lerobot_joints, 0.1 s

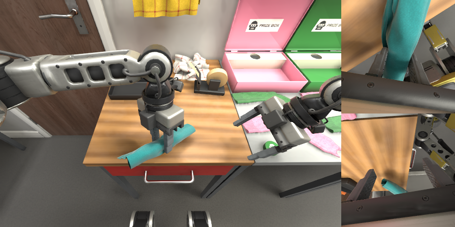R joints 39 79 -53 128 -81 62 119, 316 -206 878, 0 53 -85, -98 -15 -9, 90. L joints 76 22 -85 108 -85 94 42, 301 24 883, -31 -2 -95, -67 -70 24, 39. Torso joints 383. Base. Head 0 52. Camera 115 0 1249, 62 0 -79, 0 -100 0
{"right_j1.pos": 38.7, "right_j2.pos": 78.9, "right_j3.pos": -52.9, "right_j4.pos": 127.8, "right_j5.pos": -80.8, "right_j6.pos": 62.5, "right_j7.pos": 119.1, "right_grip.pos": 82, "left_j1.pos": 75.7, "left_j2.pos": 21.6, "left_j3.pos": -85.2, "left_j4.pos": 108.5, "left_j5.pos": -84.5, "left_j6.pos": 93.6, "left_j7.pos": 41.7, "left_grip.pos": 36, "t1.pos": 382.6, "forward.pos": 0.0, "left.pos": 0.0, "turn_left.pos": 0.0, "pan.pos": 0.0, "tilt.pos": 52.0}

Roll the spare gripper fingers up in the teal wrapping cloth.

{"right_j1.pos": 38.7, "right_j2.pos": 78.9, "right_j3.pos": -52.9, "right_j4.pos": 127.8, "right_j5.pos": -80.8, "right_j6.pos": 62.5, "right_j7.pos": 119.1, "right_grip.pos": 82, "left_j1.pos": 74.1, "left_j2.pos": 22.0, "left_j3.pos": -84.5, "left_j4.pos": 108.1, "left_j5.pos": -82.6, "left_j6.pos": 93.4, "left_j7.pos": 35.0, "left_grip.pos": 27, "t1.pos": 382.6, "forward.pos": 0.0, "left.pos": 0.0, "turn_left.pos": 0.0, "pan.pos": 0.0, "tilt.pos": 52.0}
